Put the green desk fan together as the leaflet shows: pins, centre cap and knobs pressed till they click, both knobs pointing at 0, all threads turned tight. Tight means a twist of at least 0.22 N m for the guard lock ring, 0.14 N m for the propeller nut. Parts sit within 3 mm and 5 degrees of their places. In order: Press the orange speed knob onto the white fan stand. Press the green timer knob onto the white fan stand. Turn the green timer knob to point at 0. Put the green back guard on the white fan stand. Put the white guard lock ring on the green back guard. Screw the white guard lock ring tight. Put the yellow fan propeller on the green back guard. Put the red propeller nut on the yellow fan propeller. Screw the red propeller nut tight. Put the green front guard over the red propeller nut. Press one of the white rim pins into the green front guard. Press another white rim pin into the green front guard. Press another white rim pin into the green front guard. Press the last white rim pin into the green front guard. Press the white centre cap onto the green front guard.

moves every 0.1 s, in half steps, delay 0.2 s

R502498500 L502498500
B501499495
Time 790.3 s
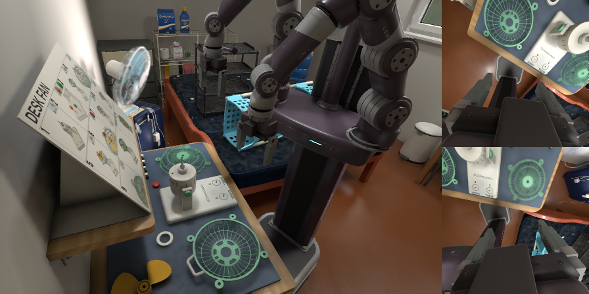C535 R497597476500600500431500572094e551496479 L530614400499600500432500573094e579508406

B504495483
B508491467
B512487451
B514484440
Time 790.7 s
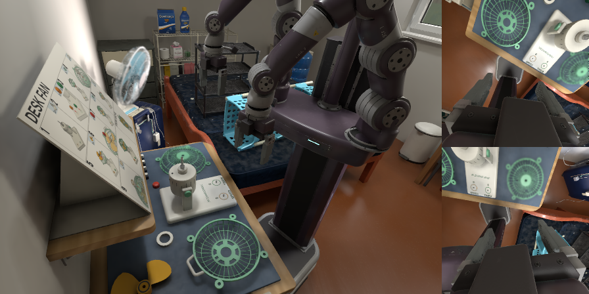C535 R496597479499600500433500575094e550496480 L528613402499600500434499575094e577508406

B516482434
B516481433
B515482437
B513485445
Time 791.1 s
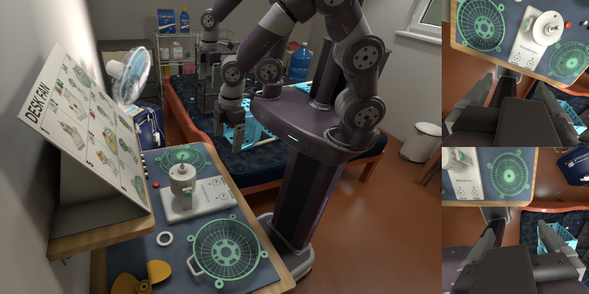C535 R492597499500600500448500585094e547496489 L509614418500600500449500586094e560508412

B510488457
B506492473
B503497489
hold
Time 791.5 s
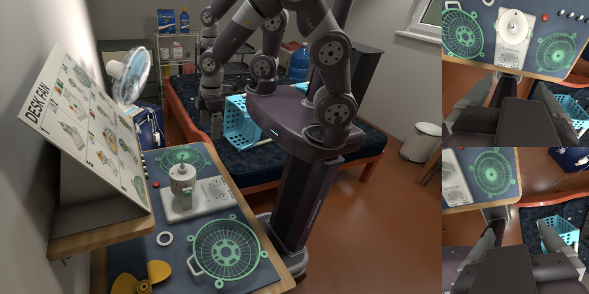C535 R492597516500600500462500592094e545496498 L496614433500600500463500593094e545508420

hold
hold
hold
hold
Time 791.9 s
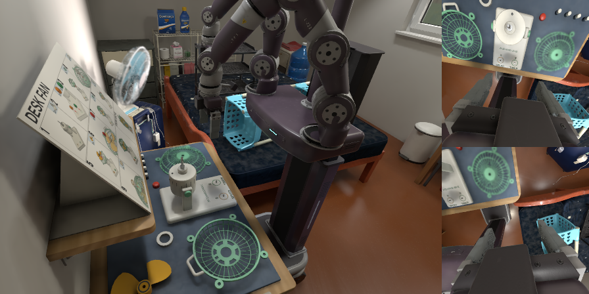C535 R493597516500600500462500593094e544496500 L496614434499600500464500593094e543508421

hold
hold
R502500494 L504502496
R501510480 L507520486
